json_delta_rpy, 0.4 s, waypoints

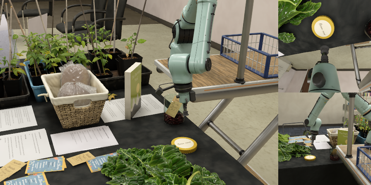R 467 416 128, -9 16 -98, -8 -99 -15, 40. Camera 997 1488 705, -28 -88 -38, -95 30 1

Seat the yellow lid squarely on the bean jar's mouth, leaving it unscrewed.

{"arm": {"position": {"x": 3.7, "y": 14.1, "z": -60.6}, "rotation": {"roll": 6.3, "pitch": -11.4, "yaw": -2.2}}}
